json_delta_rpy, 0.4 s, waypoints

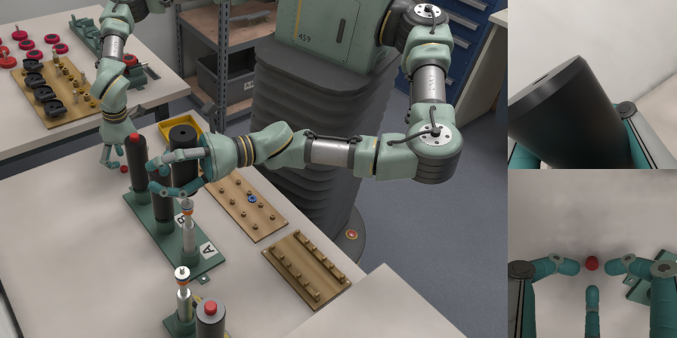R 515 -321 35, 0 0 -100, 41 91 0, 34, tips 0 -25 133, 22 12 133, -22 13 133. L 678 -7 324, 83 -55 1, -55 -83 0, 29, tips 0 -13 124, 19 -14 147, -28 -14 147. Base. Camera 1047 434 871, -61 -39 -69, -59 81 7

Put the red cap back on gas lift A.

{"right": {"position": {"x": 2.5, "y": 1.9, "z": 0.3}, "thumb": {"thumb_x": 0.0, "thumb_y": 0.5, "thumb_z": 0.0}, "index": {"index_x": -0.3, "index_y": -0.4, "index_z": -0.1}, "middle": {"middle_x": 0.0, "middle_y": 0.1, "middle_z": -0.1}}, "left": {"position": {"x": 0.0, "y": 1.2, "z": -0.7}, "rotation": {"roll": 0.1, "pitch": 0.3, "yaw": 0.0}, "grip": 0.26, "thumb": {"thumb_x": 0.0, "thumb_y": -14.8, "thumb_z": -13.3}, "index": {"index_x": -0.5, "index_y": 15.5, "index_z": -2.2}, "middle": {"middle_x": -3.2, "middle_y": 8.5, "middle_z": -0.8}}}
